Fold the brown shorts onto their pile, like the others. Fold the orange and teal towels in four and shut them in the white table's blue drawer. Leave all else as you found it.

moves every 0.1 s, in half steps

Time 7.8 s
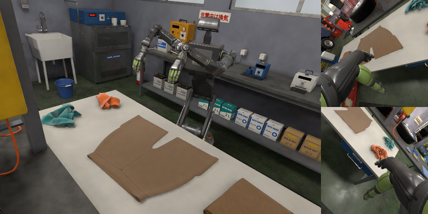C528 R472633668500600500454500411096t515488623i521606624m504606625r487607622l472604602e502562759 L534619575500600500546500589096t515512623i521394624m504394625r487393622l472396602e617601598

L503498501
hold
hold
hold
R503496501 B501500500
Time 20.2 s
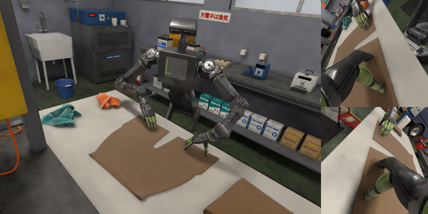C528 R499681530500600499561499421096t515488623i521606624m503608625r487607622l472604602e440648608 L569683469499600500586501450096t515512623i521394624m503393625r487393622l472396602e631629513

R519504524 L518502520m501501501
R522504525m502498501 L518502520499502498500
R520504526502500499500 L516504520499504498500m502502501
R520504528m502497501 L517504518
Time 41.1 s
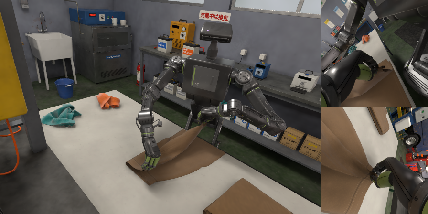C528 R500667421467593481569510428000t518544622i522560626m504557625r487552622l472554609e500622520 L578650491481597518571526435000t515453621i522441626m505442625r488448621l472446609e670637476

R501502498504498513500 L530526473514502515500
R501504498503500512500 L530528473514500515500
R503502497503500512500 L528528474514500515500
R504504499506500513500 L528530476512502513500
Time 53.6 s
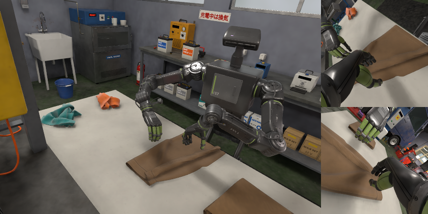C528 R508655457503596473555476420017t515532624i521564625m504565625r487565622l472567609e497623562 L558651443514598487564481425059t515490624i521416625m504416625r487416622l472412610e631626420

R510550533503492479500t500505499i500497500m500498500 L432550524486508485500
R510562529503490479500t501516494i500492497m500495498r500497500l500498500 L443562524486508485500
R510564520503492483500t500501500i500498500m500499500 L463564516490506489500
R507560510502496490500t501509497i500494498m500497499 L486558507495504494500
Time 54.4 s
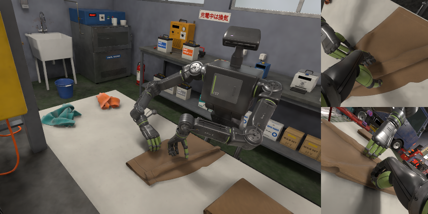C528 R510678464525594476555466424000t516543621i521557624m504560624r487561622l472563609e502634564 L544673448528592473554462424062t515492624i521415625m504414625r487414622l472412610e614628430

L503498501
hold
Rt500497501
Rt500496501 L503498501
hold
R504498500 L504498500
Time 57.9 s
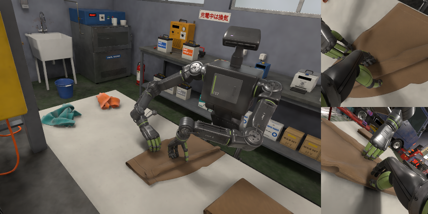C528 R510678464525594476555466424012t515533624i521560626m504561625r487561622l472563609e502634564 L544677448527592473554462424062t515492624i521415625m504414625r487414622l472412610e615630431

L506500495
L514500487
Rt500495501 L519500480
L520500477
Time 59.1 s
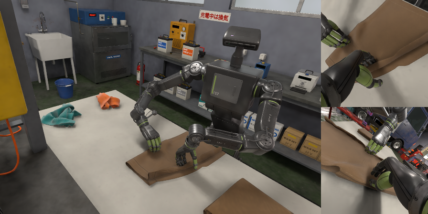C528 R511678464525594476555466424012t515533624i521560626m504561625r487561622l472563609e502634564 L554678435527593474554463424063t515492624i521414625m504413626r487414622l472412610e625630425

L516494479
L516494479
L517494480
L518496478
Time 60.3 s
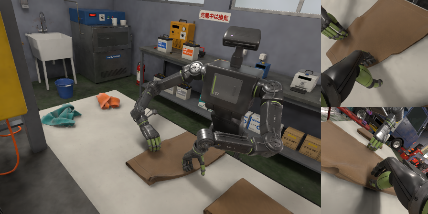C528 R510677464524595477554468422015t515531625i521561626m504561625r487561622l472564609e502634564 L560675425526593475556464425063t515492624i521414625m504414625r487414622l472412610e633629421

R500464500507508505500t500492500i500503500r500503500 L507464488506486513500
R498458501509512505500t500493500i500504500m500504500r500504500l500504500 L507462488507484514500
R495464504511514504500t500500499 L503468488507480514500
R493474504510516502500i500503500m500503500r500503500l500503500 L495478489506474513500i500499500r500499500l500499500
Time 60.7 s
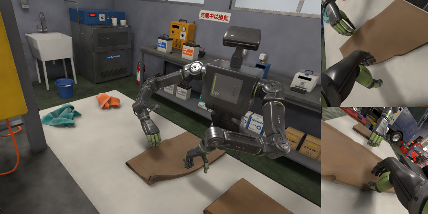C528 R509670465519597483547476415025t515525624i521565626m504566625r487566622l472568609e499628566 L560669422519597483569475432064t515492624i521414625m504414625r487414622l472412610e638629419

R491482504507516501500r500502500 L488486493506472508500
R486484507506518499500t500499500i500503500m500503500r500503500l500503500 L481490494505472506500
R484486508508518498500 L476490496505472506500
R482486509508518498500t500497500i500503500m500503500r500503500l500503500 L473490500505470506500
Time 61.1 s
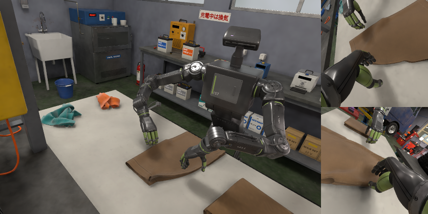C528 R506667467518597486535480408028t515525624i521568626m504569625r487569622l472571609e498625568 L555667421517598492584481448064t515492624i521413625m504414625r487413622l472411609e639630419

R479488508506518499500t500498500 L470490502505470506500
R478488509506518499500t500497500i500503500m500503500r500503500l500503500 L465492502505472506500
R476488510506516499500 L461492501504472507500
R475490508508516498500t500497500i500503500m500503500r500503500l500503500 L462492503504472507500
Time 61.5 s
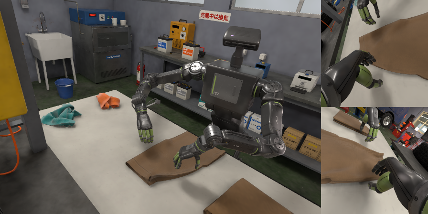C528 R500665469517598488522485404035t515522624i521572626m504572625r487572622l472574609e498622570 L547665422514599499594487468064t515492624i521413625m504414625r487413622l472411609e635630421

R474492506508518498500 L460492504505470506500
R474492506507518501500t500497500i500503500m500503500r500503500l500503500 L458494505506470508500
R473492504507518501500 L455494504504472509500
R475492503508518498500t501497500i500503500m500503500r500503500l500503500 L455496504504472507500
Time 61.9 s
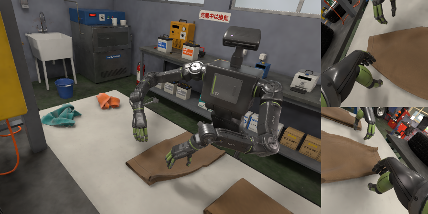C528 R493664470516598492508490401041t514519624i521575626m504575625r487576622l472577610e497620571 L536664423508600505599493489064t515492624i521413625m504414625r487413622l472411609e630631423

R476494501508518498500 L457496503505470506500
R477494498506518499500t500497500i500503500m500503500r500503500l500503500 L458496505505472506500m500499500
R480496496506518499500 L459496502505472506500
R480496496509518500500t500497500i500503500m500502500r500503500l500503500 L461496501504470507500
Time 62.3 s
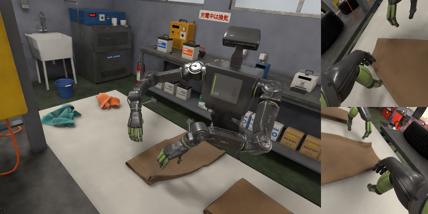C528 R488663470517598495494496400047t515516624i521578626m504578625r487579622l472581610e496619570 L526664424502599511599497511064t515492624i521413625m504413625r487413622l472411609e624632427

R482496491509516500500 L462496501504470507500
R483496488506518499500t500497500i500503500m500503500r500503500l500503500 L462498501505472506500
R484496486504522498500 L463500498504474505500
R485498483502526499500t500497500i500503500m500503500r500503500l501502500e497494488 L463504498502474504500
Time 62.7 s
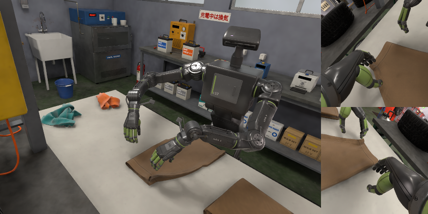C528 R483663467518598496479500402053t515513624i521581626m504581625r487582622l472584610e496619566 L517664424496599514595499532064t515492624i521413625m504413625r487413622l472411609e618632430

R484500481500530500500e497498486 L461512497502474504500
R480500477498530501500t500497500i500503500m500503500r500502500l500502500 L460518495504476503500
R479504475500530500500m500502500 L462522494504476503500
R479504475500530500500t500497500i500503500m500503500r500503500l500503500 L466526494501476502500e467484519
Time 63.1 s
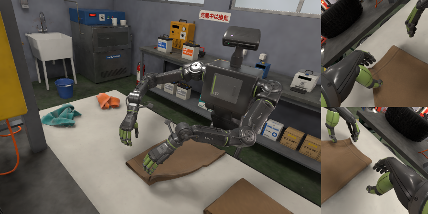C528 R478664461517598492457500410059t515510624i521584626m504584625r487584622l472587610e495619562 L507669423492598516587500549064t515492624i521413625m504413625r487413622l472412609e610631436

R479504475500530500500 L474526497501476502500e472480511
R483506475500528500500t500497500m500502500l500502500 L482524495502476504500e480486510
R495512467500520500500t500498500r500501500 L495526494501484502500e490488503
R510520457i500501500m500501500r500501500 L506524490500492500500t500501500e500492496
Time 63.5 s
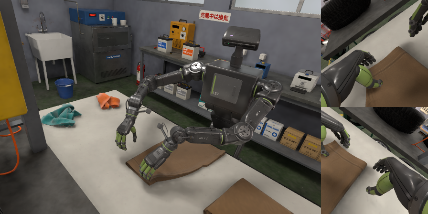C528 R475667454516598489442501419064t515507624i521586626m504586625r487587622l472588610e496622556 L504675422489598515579500561064t515493624i521413625m504413625r487413622l472412609e606628437

R527526447499502503500 L515516486e508494489
R538530441 L521512483e514494484
R542526448 L523504482e516494483
R540522458 L524500481
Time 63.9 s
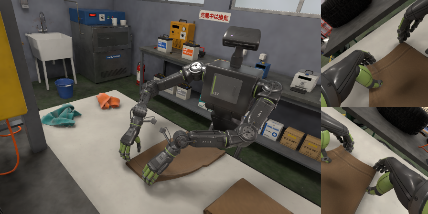C528 R482673442515598489441500419064t515507624i521587626m504587625r487587622l472588610e499626545 L508678417488598515579500562065t515493624i521413625m504413625r487413622l472412609e609627433

R532518469 L522496485
R524514477 L518498487
R516506488 L511498495
L506498499
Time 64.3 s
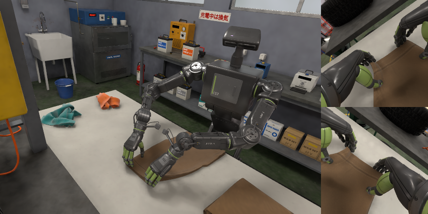C528 R486676438515598489441500419064t515507624i521587626m504587625r487587622l472588610e501629540 L510678415488598515579500562065t515493624i521413625m504413625r487413622l472412609e612627431

hold
hold
R503498501 L503494501
R503502501 L501488502
R504506500 L501486506
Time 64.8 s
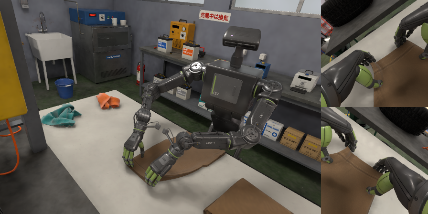C528 R486677438515598489441500419064t515507624i521587626m504587625r487587622l472588610e501629540 L510677415489598515579500562065t515493624i521413625m504413625r487413622l472412609e612627431

R504508498 L503490512
R504508498 L506502513
R504508500 L507514510
R504510500 L506522508
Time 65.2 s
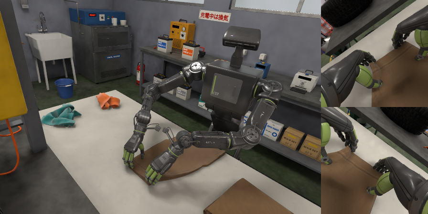C528 R487679438515598489441500419065t515507624i521587626m504587625r487587622l472588610e501630540 L510678417489598515579500562065t515493624i521413625m504413625r487413622l472412609e613628431

R504510500 L504526505
R505514502 L501524502
R504514503 L500520500
R504514503m500502501 L503520501m499500501
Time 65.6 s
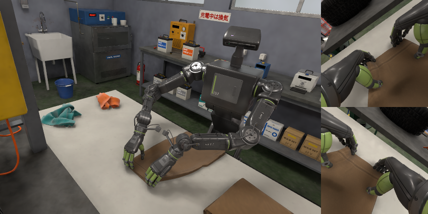C528 R487680438514598488441498419065t514507624i521587626m504586624r487587622l472588610e502631539 L510682418488598515579501562066t514494624i521414625m504413624r487413622l472412609e612630433

Rt501500500r501501500 L504518500502500499500t501499500
L504516500
R503512501 L504514500t502498500m500499501
Rt501500501m501502502 L506512499i500499500
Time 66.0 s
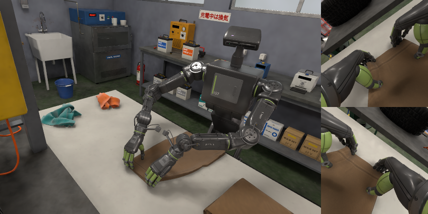C528 R487680438514598488441498419065t515506624i521587626m504586624r488588622l472588610e502631539 L510682418488598515579501561066t514495624i521414625m504414625r487413622l472412609e612630433

R504510503 L506510499i500499501
Lm499498502
R504510503m500503502r499500500 Lt501498501
Rm500501501r499496500l500499500 L504510500i500499500
Rt500507500i500496500m500498500r500493500l500495500
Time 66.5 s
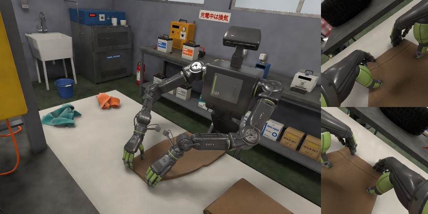C528 R486679438514598488441498419065t515506625i521587626m505585625r487587622l473587610e502631539 L510681418487598515579501561065t515494625i521413626m504414626r487413622l472412609e613630433

Rt501514499i499492500m500496499l500496499 Lt501498500
Rt501518498i499491499m500495499 Lt500494500i500500499m500501500r500505500l500504500
Rt500513499m499494500r500495500l499498498 Lt500487499i500505499m500504499l500504500
Rt500509499i500494500m499493501r500492500l500494499 Lt501479498i500510500m500507499r500505500l500504499
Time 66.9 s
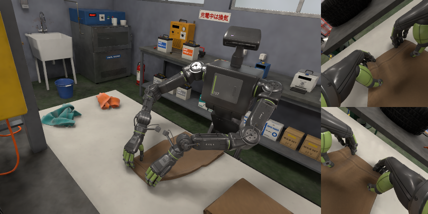C528 R487680437515598488441499419046t516519624i520578625m505581624r488580622l473581609e502631539 L510682418487598515579501561060t516489625i521414625m504415625r487417622l473417611e613630433

Ri500496500 Lt501479497i500512500m500509499r500505500l500502498
R505508506t499499500i500501500m500499501r499500500l500501501 L507508501t500488498m500508500r500507500l500505498
Rt499492501i500505500m500504501r500506500l500505500 L508508503t499496499i500505499
R506508508t499489501i501507501m500506501r500508500l500506500 L509508505t499504501i499500500m500500501r501500500l499500500
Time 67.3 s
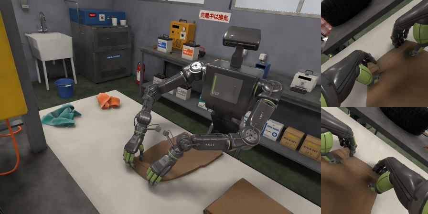C528 R487680438515598488442499419043t516520624i521578625m504578624r487578622l473580610e502631540 L510682418487598515579501561035t516474623i521424625m504424624r487424622l473422609e613630432

Rt499493500i500503500m500503501r500504500 L509508505t499510501i500497500m500497501r500496500l500496500
R505508506t499495500m500502501 L510508502t499512501i500496500m500495501r500495500l500495500
R505510506t500503500i500499500m500501501r500494500l500494500 L508510503t499509501i500499500m500498501r500499500l500499500
R508510507t501514499i500495500m500498500l500494500 L509510505t499506501
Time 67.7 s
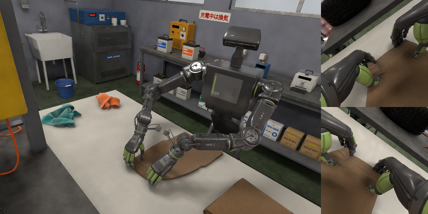C528 R487680438515598488441499419051t515514624i521581625m504580625r487581622l473582609e502631540 L511682419487598515579501561047t516483624i521421625m504422625r487420622l472418609e614630432

Rt502526495i500488499m500494500 Lt499498501r500506500l500506500
R505510506t503538487i500480496m500489498r500497500 L509510505t500484498i500508500m500504500
R505510506t503537484i500478494m500486497r500495500l500496500 L509510505t502470492i500516498m500508499
R505508506t502521491i500485496m500489498r500492500l500493500 L509510505t504458483i499524494m500513497r500503500l500502500
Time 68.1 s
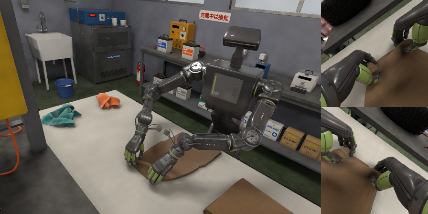C528 R488680439515598488442499419007t518546617i521566623m504570623r488575622l472576609e502631541 L512682419487598515579501561028t516468622i521427625m504425624r487426622l472424609e614631432

R505508506t500509497i499490498m500494500 L508510503t504467485i499522494m500513497r500505500l500505500
R506510508t499498502i499495500m500498501r500497500l500498500 L508508503t502484494i499514497m500510499r500506500l500507500
R506510508t498485506i500500501m500500502 L510508502t500493499i500511498m500506500r500506500l500507500
R506510508t497479506i501503501m499502502l500501500 L510510502t499499501i500509499m500505500r500506500l500506500
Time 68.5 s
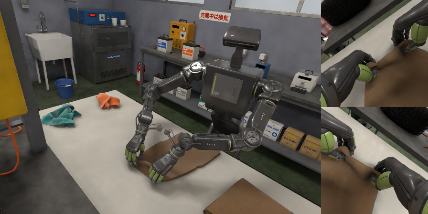C528 R489680439514598488442498419008t517544619i520566624m505568623r488570622l472571609e502631542 L512682420487598515579501561006t517454618i521434624m504432624r487431621l472430609e615631432

R506510508t498483505i501501501m499500502r500497500l500499500 L510510502t499501501i500507499m500504500
R506512508t499488503i500501501 L511512504t499506502i500504499m500502500r500501500l500501500
R506512508t500498501i500497500m500497501r500496500l500496500 L511512504t498517505i500500501m500502501r500499500l500499500
R506512508t501513497i499494498m500499500r500495500l500495500 L511510504t498517504
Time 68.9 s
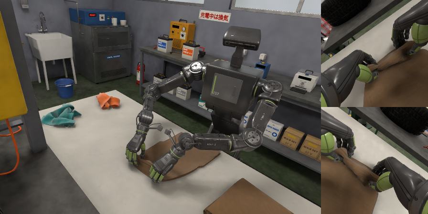C528 R489680440515598487442498419025t515527624i521567626m504567624r488567622l472570609e502631542 L513682421487598515579501561014t516464622i521435625m504434624r487435622l472433609e616632431

R504512509t503530489i499485495m500495498r500495500l500495500 Lt499508502m500500501r500502500l500502500
R504512509t505541479i499479492m500491497 L509512505t500488497i499506498m500502499r500504500l500504500
R504510509i500481493l500498500 L509512505t503470489i499514495m500506498
R504510509t504529483m500492498r500498500 L511512504t505460479i499521491m500510496
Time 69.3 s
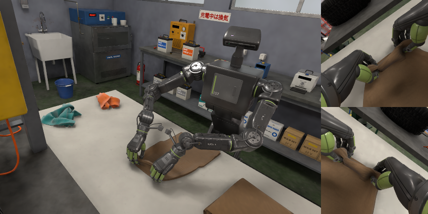C528 R490680440515598488442498419005t517543620i521563624m504564623r488563622l472565609e501631543 L513682421487598515579501561009t516460622i521438624m504436624r487438622l472437609e616632431

R504512509t504529484i499479492m500491498l500498500 L510510502t505466480i499520492m500510497r500501500
R504512509t504529483i497478491m501490497r500497500l500498500 L510510502t504469481r500501500
R504512509t504529483m501489497r500497500l500497500 L510512502t504469481i499522491r500502500l500501500
R504512509i499476491 L511512504t504469481m501511496l500502500
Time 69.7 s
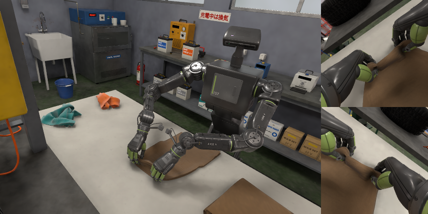C528 R491680441515598487442498419004t516544620i518563625m504564623r488561622l472562609e501632543 L514682422487598515579501561006t516457621i520437625m504436624r487439622l472437609e617632431

R505512511t505529483 L512512503t504468481i500523491r500502500
R505512511r500498499 L512512501r500502500
R504512509t505530482i502476490m500489497r500497499l501499500 L510512502i499524491m500512496
Rt505531482 Lr500502500l500501500
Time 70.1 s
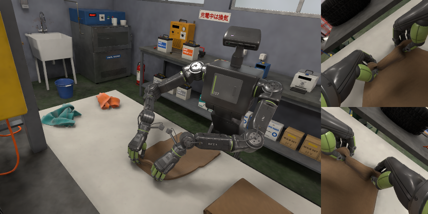C528 R491680442514598487442498419004t516544620i520563625m504563624r487560622l472561609e501632544 L514682423487598515579501561005t517456621i522436625m505436624r487441622l472439609e617633431

Ri500475490l500499500 Lt504468480
Rt503531481m500488496r500497500l500499500 Li500525490m501513495
Ll501501500
Rt505531481
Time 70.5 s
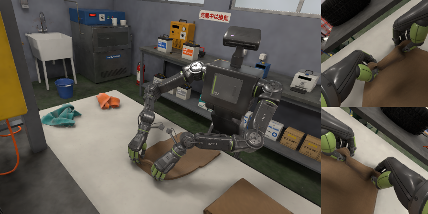C528 R491680441515598487442498419004t516544621i517563625m503563624r487558622l473559609e501632544 L514682423487598515579501561005t519456621i525437625m505438624r487442622l472440609e618633431

R501512506 Lt502467480r500501500
Lt502467480
Ri503474489
R501512506504502498500 Li494525490l500501500
hold
Lt502467479
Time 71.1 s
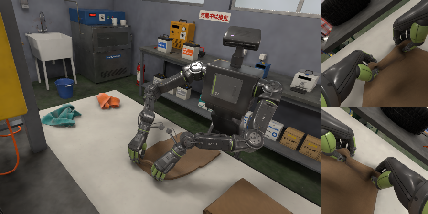C528 R491680442515598488442498419003t515544621i515563625m503562624r487558622l473559609e501632544 L514682423487598515579501561004t519456621i524436626m505438624r487443622l473441609e617633431

Lr500501500
R504506507 L509506500
R505496511502502499500 L512496503499498498500
R509482513500502500500t506532481l500499500 L515482508498498501500i496526489
R512468516499502503500 L517468512496498502500m500512495
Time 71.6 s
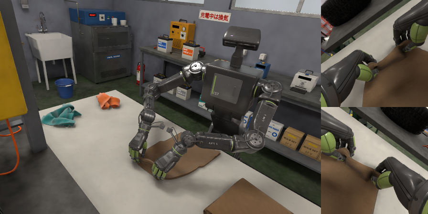C528 R492678443515598488441499419003t515544621i516563625m503562624r487558622l473559609e501631546 L515680424487598514579502562004t518456621i522436626m505438624r487443622l473442609e619633430

R514458520495502504500m501488496 L520456514495500504500i498527489
R518454523493500508500t506532480r500498500 L524452517495500507500m500511496
R519454526491500509500 L526454521491498509500
R521454525487502509500i504473489l500499500 L527454523490498512500t503467479r500501500l500501500
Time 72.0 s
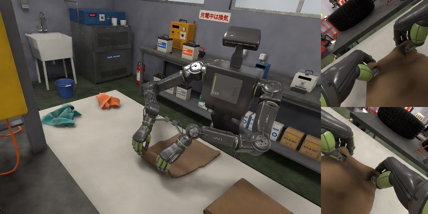C528 R496669447510598482441492419003t515544621i516563625m503561625r487557622l473558609e499630552 L519671428481598509578509562003t518455621i521436626m504439625r487444622l473442609e624633427

R522458527487502509500 L528456524489500514500m501512495
R525460528487500511500t505533480 L527460527489502514500i498528488
R527462529487500511500m501488495r500498499 L527464529490500512500e524502490
R528466526487500509500m501487494 L527466529490500512500
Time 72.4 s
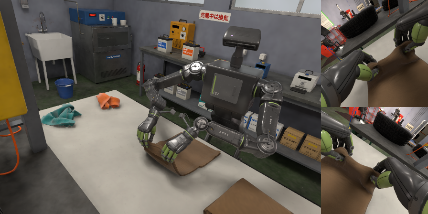C528 R501661453503596472442479421003t518545621i521563626m503562625r487556622l472557609e499629561 L524662433471596501576522561003t519455621i524436626m504439625r487444622l473442609e631635425

R525472523488500508500i498472488l500499500 L523472524492500511500
R520478519492500506500 L519478520495500507500
R512486512t503533479 L513486514497500504500
R506494504498498501500 L507494505499502503500
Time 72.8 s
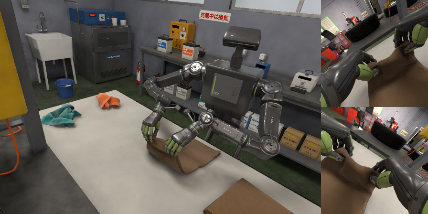C528 R504656457498594466443471423003t520544621i524563626m503561625r487556622l472556609e499628566 L528658437466594497575529560003t520455621i525436626m504439625r487444622l473442609e634636425

hold
R503498501
hold
L503496501
hold
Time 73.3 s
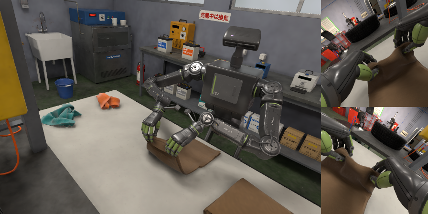C528 R504656457499594466444471423002t520544621i525563626m503561625r487556622l472556609e499628566 L528658437465594497575530559003t520455621i525436626m504439625r487444622l473442609e634636425

B493501500
B479501500
B464502500
B452503500
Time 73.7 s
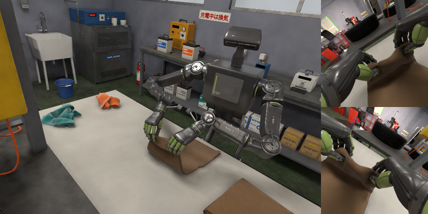C528 R509657462499594466444471422002t520544621i525563626m503561625r487556622l472556609e505628573 L533658442466594497575529559003t520455621i525436626m504439625r487444622l473442609e640636431

B445504500
B444503500
B449503500
B459503500
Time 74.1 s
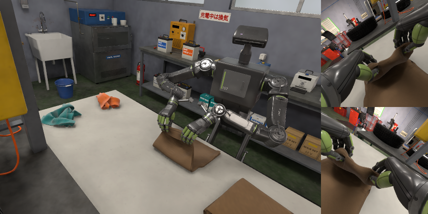C528 R527656482498594465444470423002t520544621i525563626m503561625r487556622l472556609e521628590 L550657462465594497575530559003t520455621i525436626m504439625r487444622l473443609e656636449

B472502500
B488501500
hold
hold
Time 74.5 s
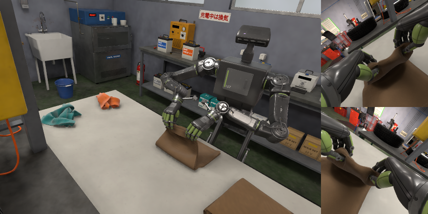C528 R531656487498594465444471423002t520544621i525563626m503561625r487555622l472556609e526628596 L555657467465594497575530559003t520455621i525436626m504439625r487444622l473443609e661636454

hold
hold
hold
hold
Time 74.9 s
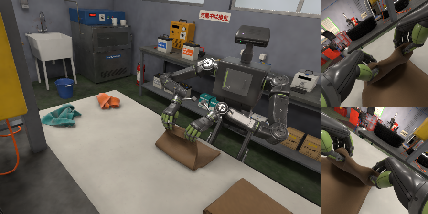C528 R531656486499594466444471423002t520544621i525563626m503561625r487555622l472556609e526628596 L554657467465594497575530559003t520455621i525436626m504439625r487444622l473443609e660636454

hold
R501500497
hold
hold
